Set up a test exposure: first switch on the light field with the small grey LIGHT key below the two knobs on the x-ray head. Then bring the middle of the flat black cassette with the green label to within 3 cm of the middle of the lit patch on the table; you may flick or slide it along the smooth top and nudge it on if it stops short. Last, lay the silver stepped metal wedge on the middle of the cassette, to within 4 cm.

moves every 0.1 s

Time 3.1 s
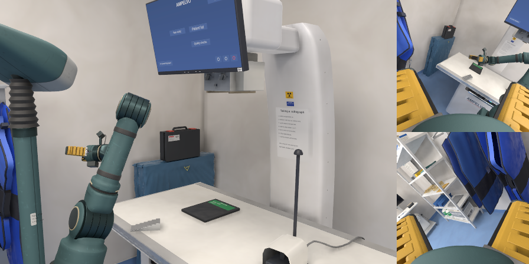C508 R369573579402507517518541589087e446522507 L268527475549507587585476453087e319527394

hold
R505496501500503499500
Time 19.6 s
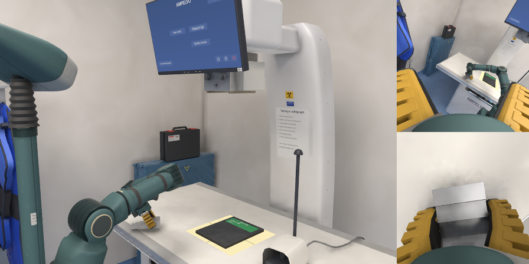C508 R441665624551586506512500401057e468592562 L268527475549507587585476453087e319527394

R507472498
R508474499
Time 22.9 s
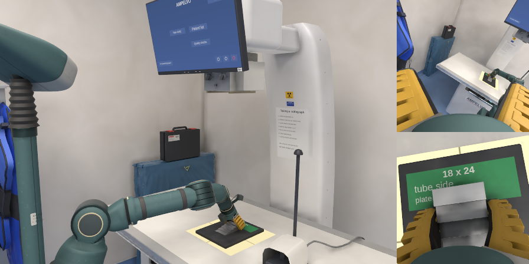C508 R540665617539586534565500424057e499597524 L268527475549507587585476453087e319527394

hold
hold
R500501500499500500528
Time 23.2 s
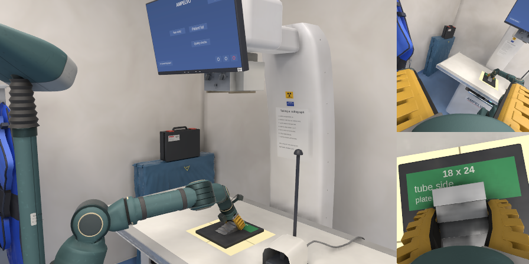C508 R540665617539586534565500424057e499597524 L268527475549507587585476453087e319527394

hold
hold
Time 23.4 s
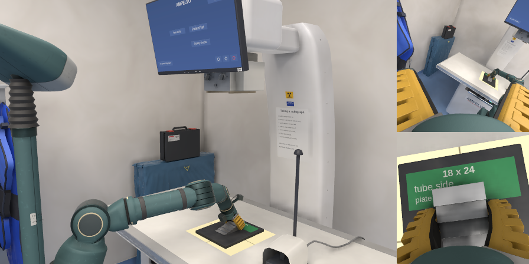C508 R540665617539586533565500424057e499597524 L268527475549507587585476453087e319527394

hold
hold
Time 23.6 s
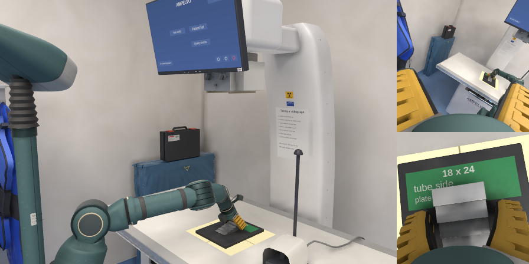C508 R540665617539586533565500424083e499597524 L268527475549507587585476453087e319527394

hold
hold
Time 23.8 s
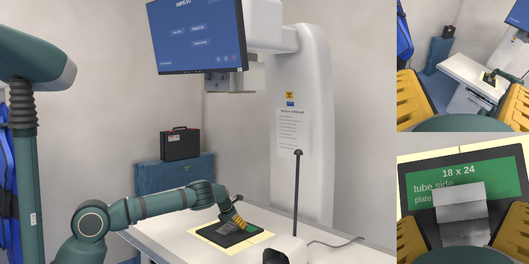C508 R540665617539586533565500424087e498597524 L268527475549507587585476453087e319527394

hold
R498494499
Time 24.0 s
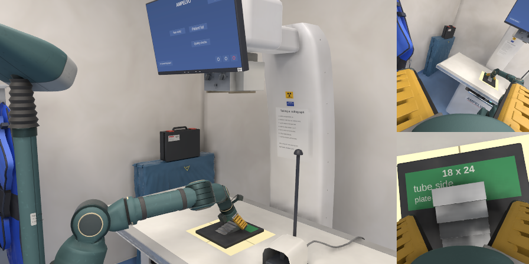C508 R540665617539586533565499424087e498597524 L268527475549507587585476453087e319527394

R496484496
R491473491e501475488
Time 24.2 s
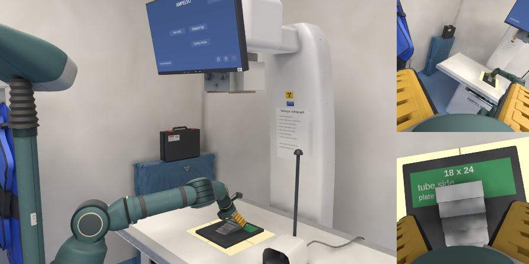C508 R539661616539586533565499424087e499595523 L268527475549507587585476453087e319527394

R486465486e500466483
R480462481e499462477
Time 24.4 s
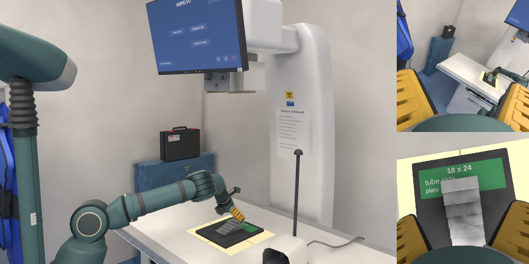C508 R536653613539586533565499424087e499588519 L268527475549507587585476453087e319527394

R476465476500500501500e497461473
R475469474
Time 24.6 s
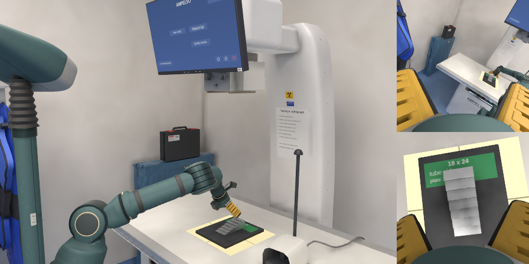C508 R530645607539586533565500424087e498579513 L268527475549507587585476453087e319527394

R475471474
R477474477
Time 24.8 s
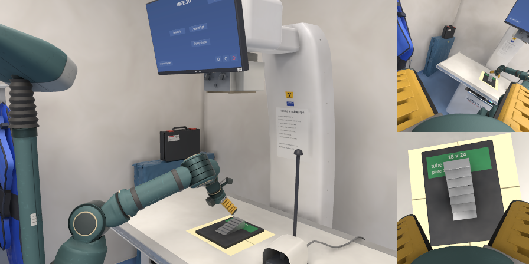C508 R525639602539586533565500424087e497571508 L268527475549507587585476453087e319527394

R483480483
R490488490
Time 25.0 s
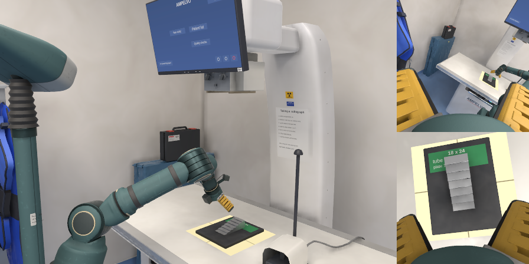C508 R522635598539586533565500424087e495566504 L268527475549507587585476453087e319527394

hold
R499500499
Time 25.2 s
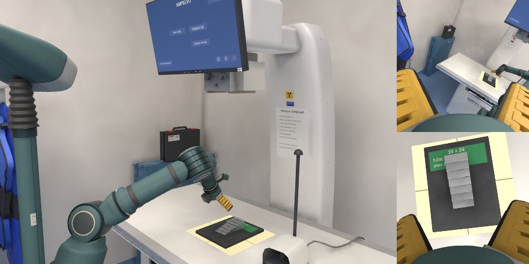C508 R521635598538586533565500424087e494564503 L268527475549507587585476453087e319527394

hold
R500500500
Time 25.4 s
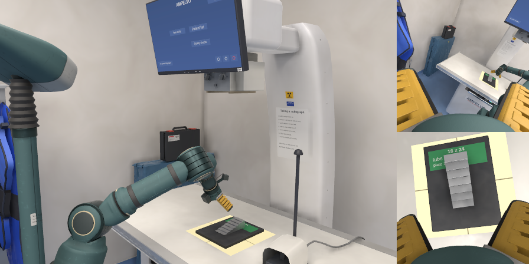C508 R521635598538586533565500424087e494564503 L268527475549507587585476453087e319527394

hold
hold
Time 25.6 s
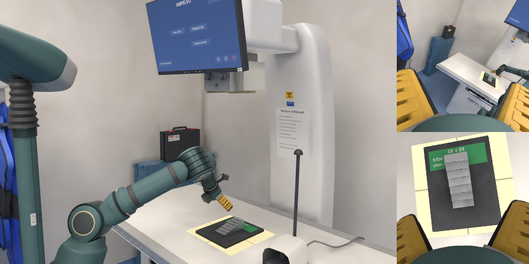C508 R521635598538586533565500424087e494564503 L268527475549507587585476453087e319527394

hold
hold
